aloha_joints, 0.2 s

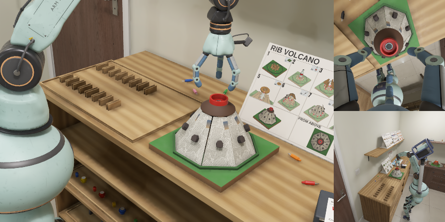R joints 34 25 89 1 61 114, 431 -302 1050, -3 -4 -100, -85 -52 4, 91, tips 0 -53 146, 46 27 146, -46 27 146. Torso joints 287. Base. Camera -461 -985 1567, 62 62 -49, 71 -70 3
[0.591, 0.429, 1.545, 0.025, 1.063, 1.996, 0.64, 0.000, -0.053, 0.146, 0.046, 0.027, 0.146, -0.046, 0.027, 0.146, 0.287, 0.000, 0.000, 0.000]

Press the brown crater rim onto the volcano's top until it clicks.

[0.602, 0.336, 1.611, 0.026, 1.095, 1.986, 0.64, 0.000, -0.054, 0.146, 0.046, 0.027, 0.146, -0.046, 0.027, 0.146, 0.287, 0.000, 0.000, 0.000]
